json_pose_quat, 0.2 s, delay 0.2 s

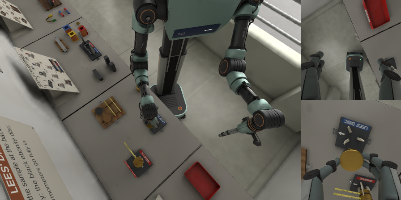R 438 -291 127, 0 1 -100, 66 75 1, 49, tips 0 -33 145, 12 33 146, -12 34 146. L 610 116 308, 0 0 -100, 0 -100 0, 126, tips 0 75 145, 12 -74 147, -12 -74 147. Base. Camera 684 -333 1084, -39 7 -92, 19 98 0
{"right": {"position": [0.438, -0.291, 0.127], "rotation": [0.000, -0.353, -0.936, -0.003], "gripper": 0.049, "thumb": [0.000, -0.033, 0.145], "index": [0.012, 0.033, 0.146], "middle": [-0.012, 0.034, 0.146]}, "left": {"position": [0.610, 0.116, 0.308], "rotation": [0.001, -1.000, 0.000, 0.001], "gripper": 0.126, "thumb": [0.000, 0.075, 0.145], "index": [0.012, -0.074, 0.147], "middle": [-0.012, -0.074, 0.147]}, "base": [0.000, 0.000, 0.000]}

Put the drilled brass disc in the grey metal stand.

{"right": {"position": [0.422, -0.268, 0.135], "rotation": [0.002, -0.082, -0.997, -0.003], "gripper": 0.034, "thumb": [0.000, -0.003, 0.135], "index": [0.012, 0.009, 0.140], "middle": [-0.012, 0.009, 0.140]}, "left": {"rotation": [0.001, -1.000, 0.000, 0.000]}}
